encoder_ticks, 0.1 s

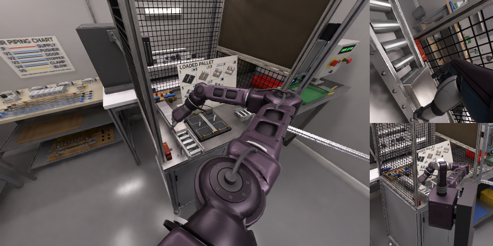R joints 86 108 -95 104 125 -56 -91, 337 -440 88, 31 -12 -94, 39 92 2, 47, tips 13 -1 105, 13 80 106, 5 37 62, -8 34 56, -18 33 50. Torso joints 684. Base. Head -60 43. Camera 91 -76 511, 36 -63 -68, -87 -50 0
3026,3281,972,3234,3475,1408,1009,47,13,-1,105,13,80,106,5,37,62,-8,34,56,-18,33,50,684,0,0,2048,1363,2537

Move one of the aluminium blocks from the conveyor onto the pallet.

3026,3280,969,3234,3476,1411,1006,41,13,3,105,13,76,106,5,37,62,-9,34,56,-18,33,50,684,0,0,2048,1364,2537
